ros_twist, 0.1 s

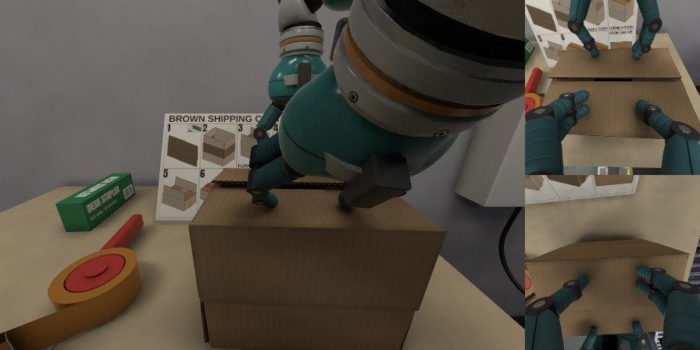R 513 -57 209, -6 -2 -100, -4 -100 2, 66, tips 0 -42 145, 12 41 147, -12 41 147. L 399 -51 208, 73 4 -68, -4 -99 -10, 66, tips 0 42 146, 12 -40 146, -12 -41 147. Base. Head 0 20. Camera 200 0 301, 94 0 -34, 0 -100 0

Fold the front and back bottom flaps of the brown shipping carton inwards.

right_twist: {linear: {x: -0.010, y: 0.000, z: 0.010}, angular: {x: 0.00, y: 0.00, z: 0.00}}
right_gripper: {position: 0.070}
right_thumb: {thumb_x: 0.000, thumb_y: 0.000, thumb_z: 0.000}
right_index: {index_x: 0.000, index_y: 0.000, index_z: 0.000}
right_middle: {middle_x: 0.000, middle_y: 0.000, middle_z: 0.000}
left_twist: {linear: {x: -0.013, y: -0.002, z: 0.018}, angular: {x: 0.03, y: 0.11, z: 0.02}}
left_gripper: {position: 0.067}
left_thumb: {thumb_x: 0.000, thumb_y: 0.000, thumb_z: 0.000}
left_index: {index_x: 0.000, index_y: 0.000, index_z: 0.000}
left_middle: {middle_x: 0.000, middle_y: 0.000, middle_z: 0.000}
cmd_vel: {linear: {x: 0.000, y: 0.000}, angular: {z: 0.00}}
head: {pan: 0.00, tilt: 0.00}
